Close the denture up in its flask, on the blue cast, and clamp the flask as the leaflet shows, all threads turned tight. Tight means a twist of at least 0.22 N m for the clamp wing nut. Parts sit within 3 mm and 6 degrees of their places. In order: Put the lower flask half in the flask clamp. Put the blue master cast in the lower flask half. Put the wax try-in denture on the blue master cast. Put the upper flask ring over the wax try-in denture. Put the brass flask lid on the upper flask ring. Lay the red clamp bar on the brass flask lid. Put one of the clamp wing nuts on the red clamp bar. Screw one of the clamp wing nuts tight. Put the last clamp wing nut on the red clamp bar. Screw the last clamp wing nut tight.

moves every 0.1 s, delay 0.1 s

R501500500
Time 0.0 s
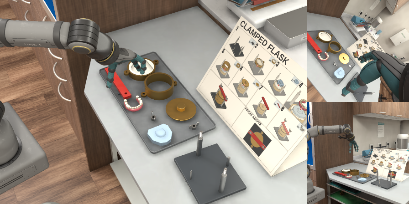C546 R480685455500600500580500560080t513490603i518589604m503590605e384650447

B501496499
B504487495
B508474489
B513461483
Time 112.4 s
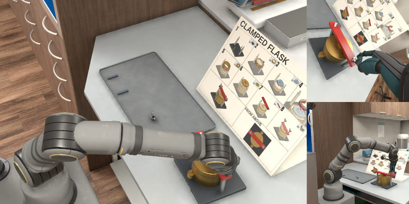C546 R544727401489599489572516567000t527566580i527592602m504534554e455662384

R487500478
R479500486i498499501
R475500496i497499501
R476500506
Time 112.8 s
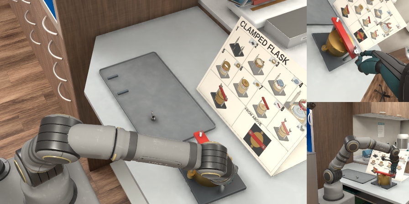C546 R540727395489599489573515567000t527566580i525597600m504534554e453661382

R480501515i499496502
R488501522i501495502
R497501526i501494502
R507500526i502496501
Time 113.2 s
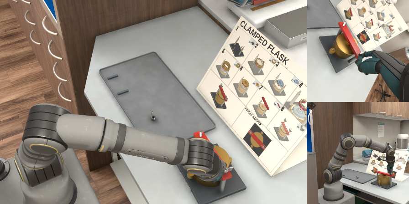C546 R534727399489599489573515567000t527566580i521592602m504534554e447657386

R516500521
R523500512i503501500
R526500502i503502499
R524500494
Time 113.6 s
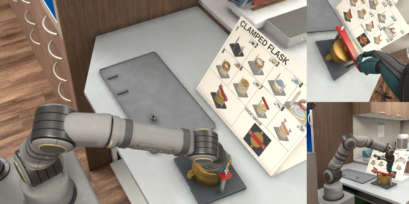C546 R538727405489599489572516567000t527566580i524588604m504534554e450658387

R517500489i501503499
R509500489i500504499
Ri499504499
R501498496i499503499
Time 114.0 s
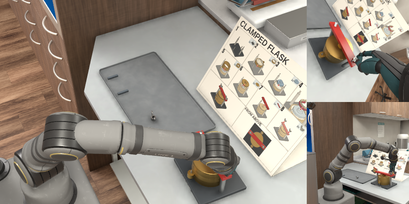C546 R543727402489599489572516567000t527566580i527591602m504534554e455662384

R500495498i498502499
R500488499
R500480499i497500500
R500479500i496499501
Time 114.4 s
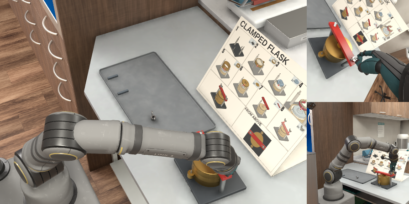C546 R543725401489599489572516567000t527566580i527595601m504534554e455662384

R501484500i496499501
Ri498498501
Ri500498501
R500500500i501499500
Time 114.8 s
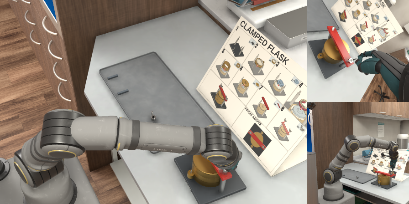C546 R544720401489599489572516567000t527566580i523593602m504534554e454661385

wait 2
Rt500494506i499500500
Rt498477519i495499501m501501502
Rt492448527i492497502m501502505
Rt489434520i492497502m501501506
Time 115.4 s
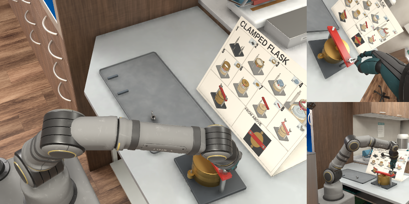C546 R543721401489599489572516567000t527561585i523592602m504534554e454661385

Rt488445508i493497502
Rt491464497m500502504
hold
hold
